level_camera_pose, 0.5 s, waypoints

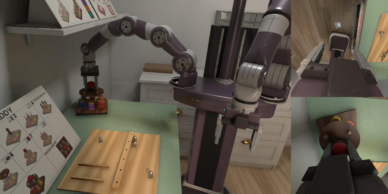R -295 458 1147, 0 100 1, 99 0 13, 48. L 298 395 558, 0 100 0, -93 0 36, 94. Base. Camera 1377, 2 41 91, 100 -4 0
R426614537500600501599500513048 L574599390500600500407500536094 B500500500

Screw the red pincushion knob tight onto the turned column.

R427615537500600501554501416039
